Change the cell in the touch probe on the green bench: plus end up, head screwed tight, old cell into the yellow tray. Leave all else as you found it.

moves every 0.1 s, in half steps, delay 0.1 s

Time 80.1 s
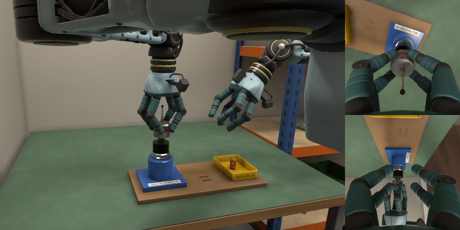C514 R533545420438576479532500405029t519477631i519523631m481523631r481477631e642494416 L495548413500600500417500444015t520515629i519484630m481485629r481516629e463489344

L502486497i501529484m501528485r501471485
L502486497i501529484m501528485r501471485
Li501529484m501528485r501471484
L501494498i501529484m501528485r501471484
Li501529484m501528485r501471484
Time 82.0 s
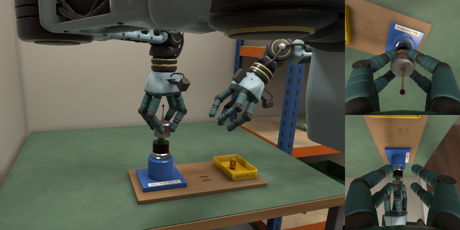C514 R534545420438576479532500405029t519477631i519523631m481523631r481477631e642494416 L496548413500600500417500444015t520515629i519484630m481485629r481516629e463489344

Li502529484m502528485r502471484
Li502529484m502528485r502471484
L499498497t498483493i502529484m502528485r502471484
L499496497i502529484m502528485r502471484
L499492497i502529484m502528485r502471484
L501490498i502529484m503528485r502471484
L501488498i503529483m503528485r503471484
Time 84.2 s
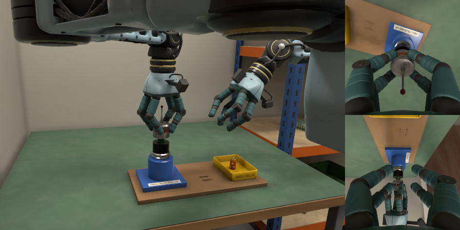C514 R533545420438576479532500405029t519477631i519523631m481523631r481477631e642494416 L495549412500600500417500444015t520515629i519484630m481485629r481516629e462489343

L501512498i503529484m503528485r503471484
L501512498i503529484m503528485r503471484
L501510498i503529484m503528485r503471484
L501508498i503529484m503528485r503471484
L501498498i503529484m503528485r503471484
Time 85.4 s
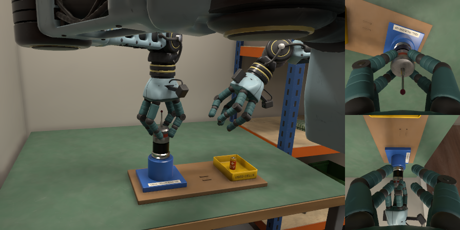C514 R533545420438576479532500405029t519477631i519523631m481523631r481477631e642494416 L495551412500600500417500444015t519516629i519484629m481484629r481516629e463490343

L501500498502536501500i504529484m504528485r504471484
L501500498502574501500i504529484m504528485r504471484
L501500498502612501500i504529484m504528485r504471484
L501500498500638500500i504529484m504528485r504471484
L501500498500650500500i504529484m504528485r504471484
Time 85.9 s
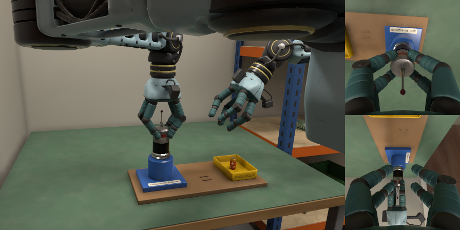C514 R533545420438576479532500405029t519477631i519523631m481523631r481477631e642494416 L495551412500600500404500474015t519516629i519484629m481484629r481516629e463490343

L501500498500656500500i504529484m504528485r504471484
L501500498500658500500i504529484m504528485r504471484
L501500498500658500500i504529484m504528485r504471484
L501500498502658501500i504529484m504528485r504471484
L501500498502658501500i504529484m504528485r504471484
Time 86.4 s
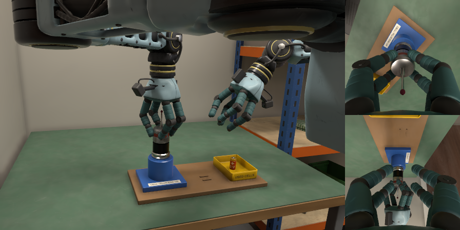C514 R533545420438576479532500405029t519477631i519523631m481523631r481477631e642494416 L495552412500600500429500570015t519516629i519484630m481484629r481516629e463490343

L501500498500658500500i504529484m504528485r504471484
L501500498500658500500i504529484m504528485r504471484e502494504
L501500498500658500500i504529484m504528485r504471484
L501500498500658500500i504529484m504528485r504471484
L501500498500658500500i504529484m504528485r504471484
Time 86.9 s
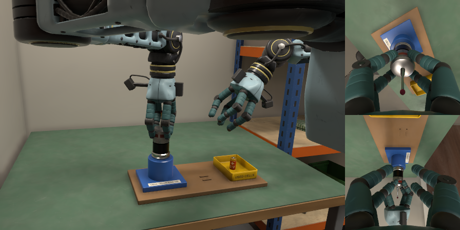C514 R533545420438576479532500405029t519477631i519523631m481523631r481477631e642494416 L495552412500600500528500596015t519516629i519484630m481484629r481516629e463489343

L501500498500656500500i504529484m504528485r504471484
L501500498500656500500i504529484m504528485r504471484
L501500498500658500500i504529484m504528485r504471484
L501500498500658500500i504529484m504528485r504471484
L501500498500658500500i504529484m504528485r504471484
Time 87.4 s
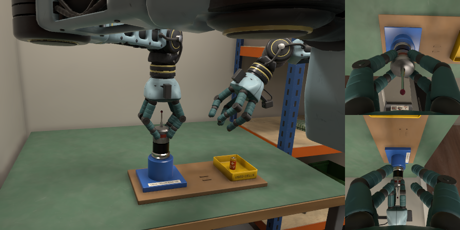C514 R533545420438576479532500405029t519477631i519523631m481523631r481477631e642494416 L495552412500600500598500521015t519516629i519484630m481484629r481516629e463489343

L501500498500658500500i504529484m504528485r504471484
L501500498500658500500i504529484m504528485r504471484
L501500498500658500500i504529484m504528485r504471484e502496504
L501500498500658500500i504529484m504528485r504471484
L501500498500650500500t499487495i503523489m503522490r502477489
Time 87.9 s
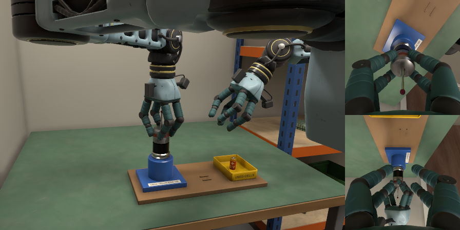C514 R533545420438576479532500405029t519477631i519523631m481523631r481477631e642494416 L495552412500600500565500424015t519516629i519484630m481484629r481516629e462488343

L501500498500610500500t499496498i501508497m501508497r501492497
L501500498500564500500t500501500i500499500m500499500r500501500
Lt500503500i500497500m500497500r500503500
Lt500505500i500495500m500495500r500505500
Lt499512501i500489501m500488501r500511501
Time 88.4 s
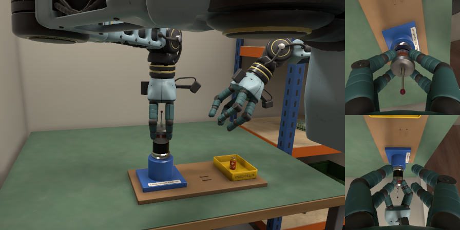C514 R533545420438576479532500405029t519477631i519523631m481523631r481477631e642494416 L495552412500600500501500400019t520517630i519482630m481482630r481519630e462488343

Lt499513501i500487501m500487501r500513501
Lt499508501i500491501m500491501r500508501
Li500496501m500496501r500503501
L501500498500492500500
L501500498500450500500
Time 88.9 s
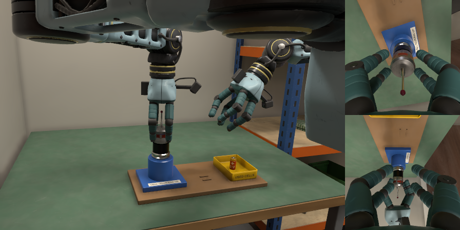C514 R533545420438576479532500405029t519477631i519523631m481523631r481477631e642494416 L495552412500600500500500400044t519530631i519470631m481470631r481530631e462488343

L501500498500402500500i500501500m500501500
L499498497500364500500
L499500497500348500500e502498504
L500502496500342500500
L502506497500338500500
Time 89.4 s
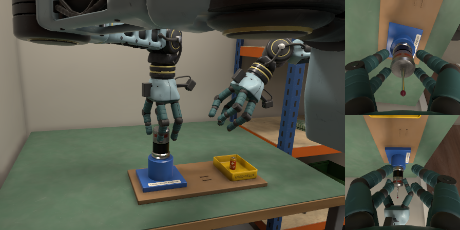C514 R533545420438576479532500405029t519477631i519523631m481523631r481477631e642494416 L495552412500600500558500418044t518530631i519470631m481470631r481530631e463488343

L501506498500338500500
L501504498500338500500
L501502498500338500500
L501500498500336500500
L501500498500336500500
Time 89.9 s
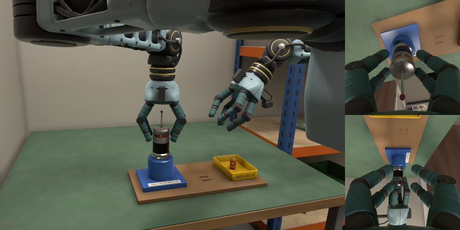C514 R533545420438576479532500405029t519477631i519523631m481523631r481477631e642494416 L495553412500600500599500514044t518530631i519470631m481470631r481530631e463489343

L499498497500338500500
L499498497500338500500e500498500
L499498497500338500500
L501498498500338500500
L502500497500338500500
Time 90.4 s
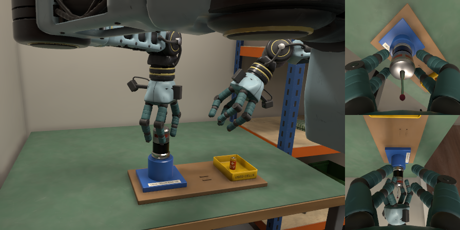C514 R533545420438576479532500405029t519477631i519523631m481523631r481477631e642494416 L495553412500600500531500595044t518530631i519470631m481470631r481530631e462489343

L502500497500336500500
L501500498500336500500
L501498498500336500500
L501498498498338499500
L501498498498338499500
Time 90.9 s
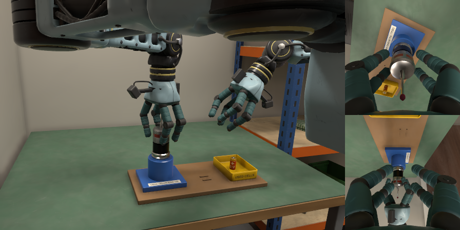C514 R533545420438576479532500405029t519477631i519523631m481523631r481477631e642494416 L495553412500600501428499569044t518530631i519470631m481470631r481530631e462490343

L501500498500346500500t500494500i500507500m500506500r500494500
L501500498500388500500t500488500i500513500m500512500r500488500
L499500497500444500500i500513500m500512500r500488500
L499498497500522500500t500489500i500511500m500512500r500488500e500494500
L499498497500588500500t500501500i500501500m500505500r500494500
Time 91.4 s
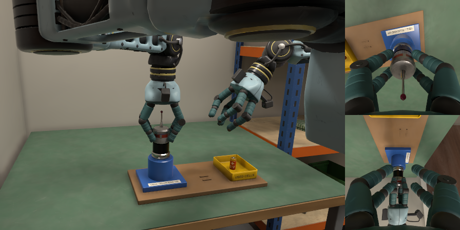C514 R533545420438576479532500405029t519477631i519523631m481523631r481477631e642494416 L495553412500600500401500487025t518521631i519480632m481479631r481521631e463492343

L501498498500634500500t500497499i500508497m500506498r500494498
L501500498500654500500t500489495i500522490m500519491r500481491
L501500498500660500500t500479491i500533483m500530484r500470484
L499498497500662500500t500478490i500535480m500532482r500467481
L499498497500662500500
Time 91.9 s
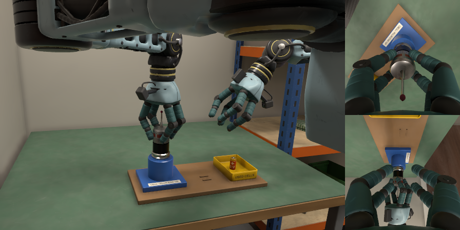C514 R534545420438576479532500405029t519477631i519523631m481523631r481477631e642494416 L495553412500600500421500561018t519517630i519483631m481484630r481516631e463491343

L499498497502662501500
L499498497502662501500t499481491r500469482
L499498497502664501500
L501498498500664500500e502492504
L500498500500664500500
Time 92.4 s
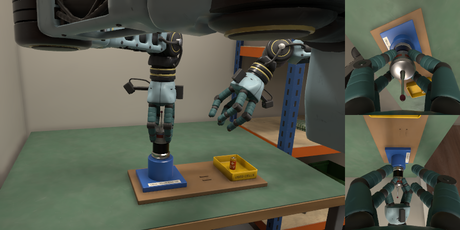C514 R534545420438576479532500405029t519477631i519523631m481523631r481477631e642494416 L495553412500600500520500598017t520516630i519483631m481485630r481516630e463490343

L500498500500662500500
L500498500500662500500
L500498500501662498500
L501498498501664498500
L501498498501664498500
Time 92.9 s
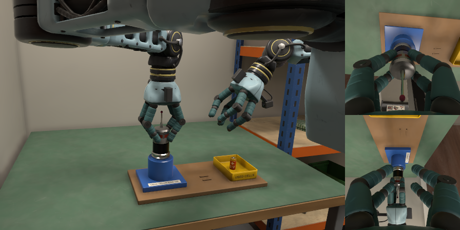C514 R533545420438576479532500405029t519477631i519523631m481523631r481477631e642494416 L495553412500600500597501526017t519516630i519483631m481485630r481516630e463489344

L501498498500664500500
L501498498500662500500
L503498499500662500500
L503498499500662500500
L503498499500656500500t499485494i501527487m501524488r501475488e502490504
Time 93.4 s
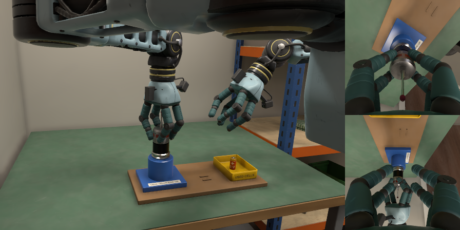C514 R533545420438576479532500405029t519477631i519523631m481523631r481477631e642494416 L495554412500600500566500425017t519516630i519483631m481485630r481516630e463489343

L501498498500614500500t500495499i500510497m500509497r500491497
L501498498500568500500t500501500i500499500m500499500r500501500
Lt500503500i500497500m500497500r500503500
Lt500505500i500495500m500495500r500504500
Lt499512501i500488500m500487500r500512500
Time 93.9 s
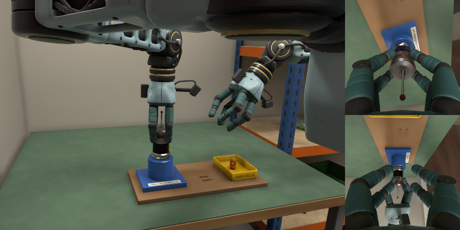C514 R533545420438576479532500405029t519477631i519523631m481523631r481477631e642494416 L495553412500600500500500400021t520519630i519481631m481483631r481519631e463488343

Lt499513501i500487500m500486500r500513500
L501498498t499507501i500492500m500491500r500509500
Li500498500m500497500r500503500
L501498498500490500500t500499500
L501498498500450500500r500499500
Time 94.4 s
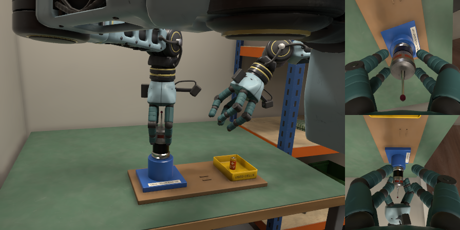C514 R533545420438576479532500405029t519477631i519523631m481523631r481477631e642494416 L495553412500600500499500400045t519530631i519469632m481470631r481530631e463488344

L502498497500402500500
L502498497500366500500
L500500496500348500500
L499500497500340500500
L499500497500338500500
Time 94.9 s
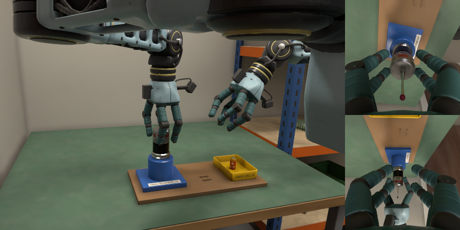C514 R533545420438576479532500405029t519477631i519523631m481523631r481477631e642494416 L495553412500600500556500417043t519530631i519470632m481470631r481530631e463488344

L501498498500336500500
L501498498500338500500
L501498498502338501500
L501500498502338501500
L501500498502336501500e502502501
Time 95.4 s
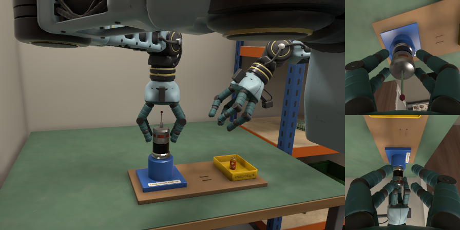C514 R533545420438576479532500405029t519477631i519523631m481523631r481477631e642494416 L495553412500600500599500514043t519530631i519470632m481470631r481530631e463489344

L501500498500336500500
L501498498500338500500
L501498498500338500500
L499498497500338500500
L499498497500338500500e500500500
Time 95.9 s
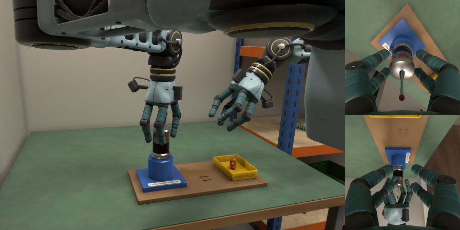C514 R533545420438576479532500405029t519477631i519523631m481523631r481477631e642493416 L495553413500600500531500595043t519530631i519470632m481470631r481530631e463490343

L500500496500338500500
L502500497500338500500
L501498498500336500500
L501498498500336500500
L501498498500336500500
